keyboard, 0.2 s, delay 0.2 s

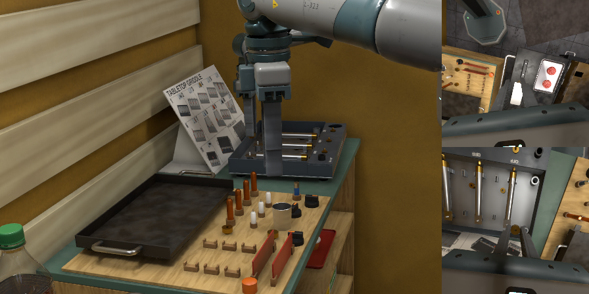R 60 536 1788, 0 100 -1, -28 -1 -96, 25. L 62 329 908, 0 100 0, 3 0 -100, 28. Base. Camera 1528, -2 31 95, 100 6 0

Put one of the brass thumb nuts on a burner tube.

R> f12 w3 x25
